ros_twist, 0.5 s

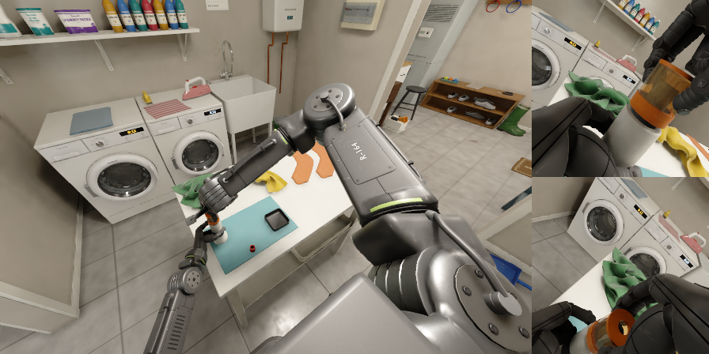R 514 -90 162, -1 -1 -100, 100 7 -1, 31, tips 13 16 104, 20 60 105, 5 59 105, -8 33 49, -18 34 44. L 518 -103 79, 22 -95 -23, -98 -22 -1, 25, tips 13 -19 104, 20 -55 105, 6 -59 104, -9 -37 46, -18 -35 43. Base. Head -33 43. Camera 123 -45 663, 61 -39 -69, -54 -84 0

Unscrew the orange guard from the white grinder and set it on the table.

right_twist: {linear: {x: -0.002, y: -0.001, z: -0.001}, angular: {x: 0.00, y: -0.01, z: 1.39}}
right_gripper: {position: 0.016}
right_thumb: {thumb_x: 0.000, thumb_y: 0.000, thumb_z: 0.000}
right_index: {index_x: 0.000, index_y: 0.000, index_z: 0.000}
right_middle: {middle_x: 0.000, middle_y: 0.000, middle_z: 0.000}
right_ring: {ring_x: -0.002, ring_y: 0.002, ring_z: -0.002}
right_little: {little_x: -0.001, little_y: 0.002, little_z: -0.002}
left_twist: {linear: {x: 0.000, y: -0.001, z: 0.000}, angular: {x: 0.00, y: 0.00, z: 0.00}}
left_gripper: {position: 0.010}
left_thumb: {thumb_x: 0.000, thumb_y: 0.000, thumb_z: 0.000}
left_index: {index_x: 0.000, index_y: 0.000, index_z: 0.000}
left_middle: {middle_x: 0.000, middle_y: -0.003, middle_z: 0.002}
left_ring: {ring_x: 0.000, ring_y: 0.000, ring_z: 0.000}
left_little: {little_x: 0.000, little_y: 0.000, little_z: 0.000}
cmd_vel: {linear: {x: 0.000, y: 0.000}, angular: {z: 0.000}}
head: {pan: 0.00, tilt: 0.00}
